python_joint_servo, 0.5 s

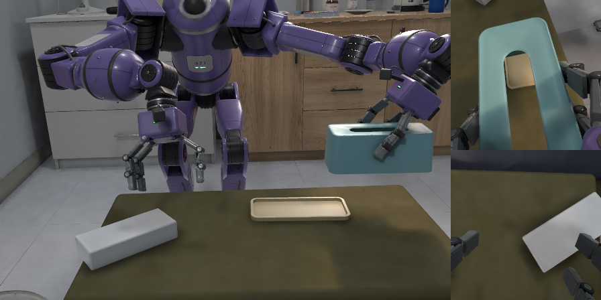R joints 115 55 -65 92 -124 74 74, 820 -40 114, 48 8 -87, -11 -98 -15, 128. L joints 90 75 -17 49 101 -106 85, 726 422 161, -2 -59 -81, -100 3 0, 99. Torso joints 66. Camera 1707 94 512, -94 -1 -34, 0 100 -4
right.servo_j([2.012, 0.967, -1.142, 1.608, -2.158, 1.291, 1.285])
right.gripper.move(0.128)
left.servo_j([1.572, 1.312, -0.305, 0.862, 1.761, -1.843, 1.487])
left.gripper.move(0.099)
torso.move(0.066)

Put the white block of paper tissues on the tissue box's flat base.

right.servo_j([2.057, 0.885, -1.156, 1.453, -2.191, 1.481, 1.527])
left.servo_j([1.572, 1.313, -0.304, 0.864, 1.762, -1.844, 1.489])
left.gripper.move(0.082)
